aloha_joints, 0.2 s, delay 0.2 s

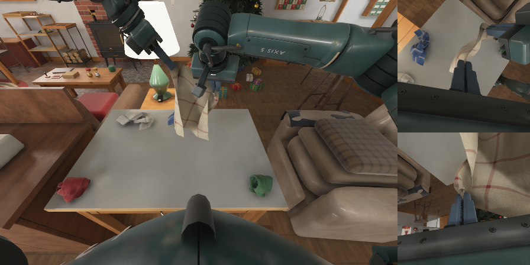R joints 103 19 -88 96 -112 95 -91, 540 -55 1095, 56 -15 -82, 25 97 0, 2. L joints 134 30 -127 85 -35 53 -30, 546 82 1161, 25 -51 -82, -90 -43 0, 2. Torso joints 389. Base. Head 0 45. Camera 111 0 1320, 71 0 -71, 0 -100 0
[2.342, 0.526, -2.214, 1.482, -0.614, 0.932, -0.530, 0.02, 1.806, 0.333, -1.538, 1.674, -1.955, 1.667, -1.588, 0.02, 0.389, 0.000, 0.000, 0.000, -0.001, 0.786]

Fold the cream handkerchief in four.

[2.342, 0.527, -2.213, 1.482, -0.614, 0.932, -0.530, 0.03, 1.806, 0.334, -1.538, 1.674, -1.955, 1.667, -1.588, 0.03, 0.389, 0.000, 0.000, 0.000, -0.001, 0.787]
